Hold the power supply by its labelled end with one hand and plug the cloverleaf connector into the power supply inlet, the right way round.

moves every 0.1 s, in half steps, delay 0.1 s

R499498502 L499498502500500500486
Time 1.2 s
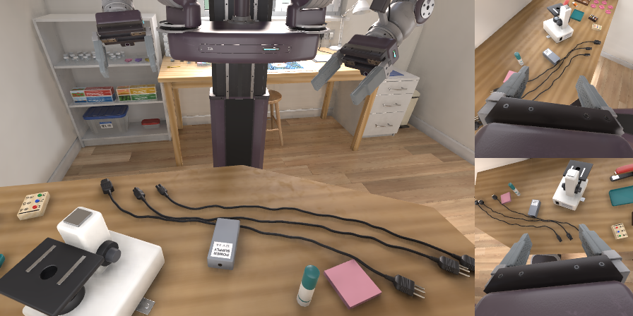C536 R440544395521573435403505474094e442435445 L551548377433561458451506587094e580447418

L494504500500508497500
L484514497502520491500
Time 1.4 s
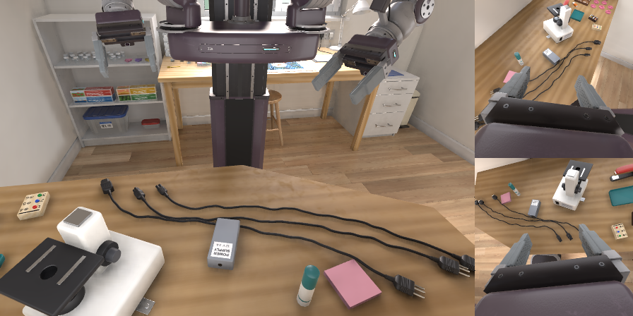C536 R440544395521573435403505474094e442435445 L550548377432561459453506588080e579447417

R502500501 L474526493505534485500
L464534490504546480500
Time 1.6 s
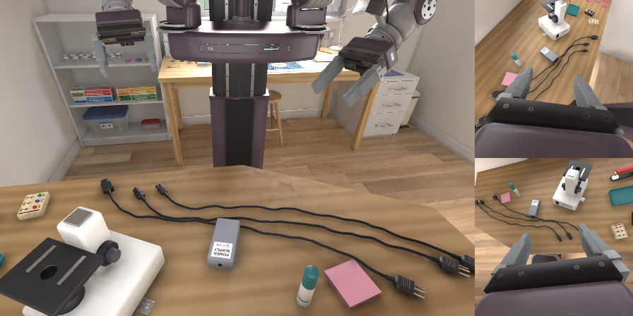C536 R440544395521573435403505474094e442435445 L548551376431565468463507593080e577448414

L459538489502554476500
L458538488499554473500
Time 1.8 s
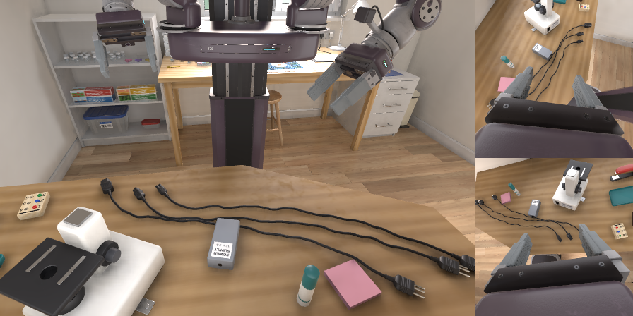C536 R441544395521573435403505474094e443435445 L544555375432572482483508598080e573450409

L459540486498554472500
L459540486498552469500
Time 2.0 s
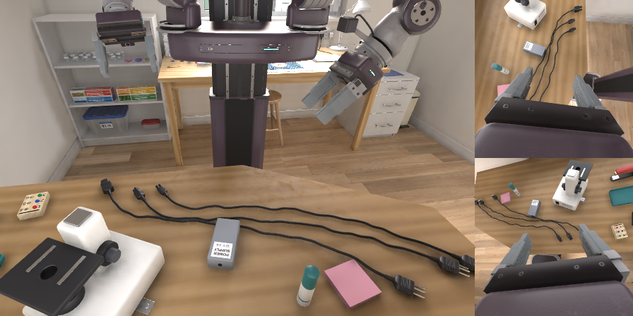C536 R441544395521573435403505474094e443435445 L540560373438578495504509600080e568453405

L459540486493550468500
L459540483490550468500
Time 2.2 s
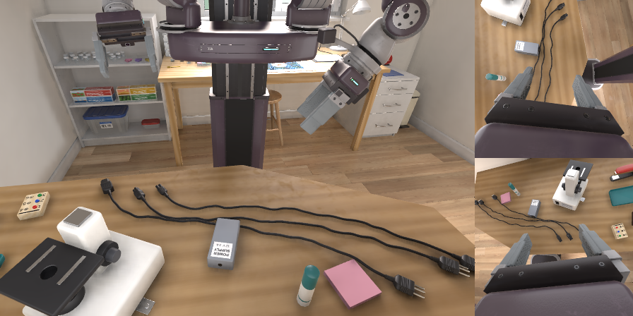C536 R441544395521573435403505474094e443435445 L536563371445583503518509598080e565454403

L457542482489550467500
L456542478486550467500
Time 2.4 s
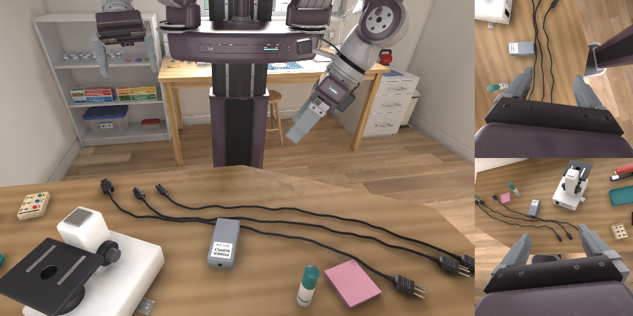C536 R440544395521573435403505474094e443435445 L532568369456589509537509592080e558456400

L454542477483548467500
L454544474480548467500
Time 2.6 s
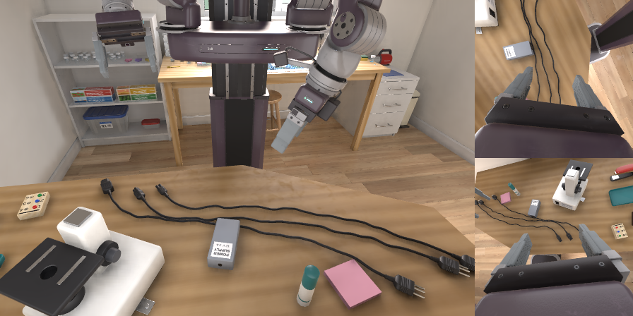C536 R440544395521573435403505474094e443435445 L526573366472595512558507581080e546460396

R500498503 L452546472478548470500
L452546470475546471500
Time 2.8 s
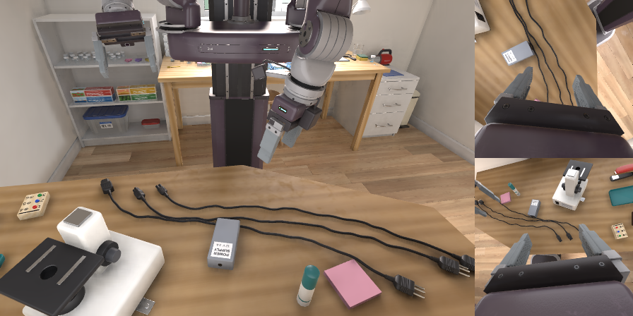C536 R440544395521573435403505474094e443435445 L521578362485599508572505569080e538464395

L451546466472546474500
L448550463468546475500
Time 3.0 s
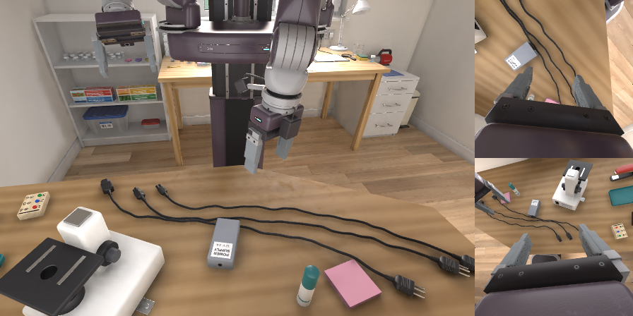C536 R440544395521573435403505475094e443435445 L516583358496600501583503555080e530469395

L447552460466548479500
L449554459466548481500
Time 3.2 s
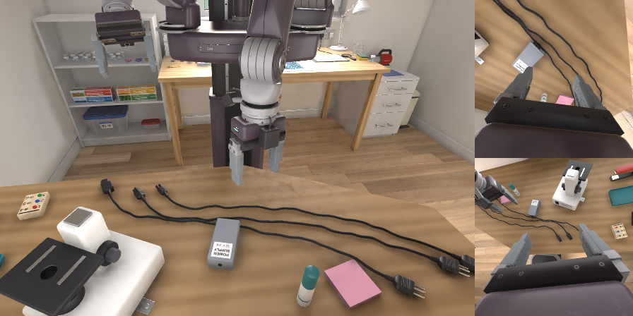C536 R440544395521573435403505474094e443435445 L510589354503599489592501539080e523474395

L448556456465548486500
L447560452462548492500
